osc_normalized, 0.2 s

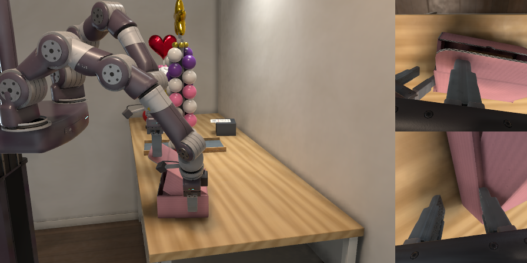R 520 -154 74, 0 44 -90, -2 90 44, 51. L 409 -75 202, 0 0 -100, -2 100 0, 0. Base. Camera 547 -1235 572, -1 97 -25, 100 1 -1

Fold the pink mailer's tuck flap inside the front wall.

[0.000, 0.000, 0.000, 0.000, 0.000, 0.000, -0.06, -0.121, -0.003, -0.212, 0.000, 0.000, 0.000, 1.00, 0.000, 0.000, 0.000]
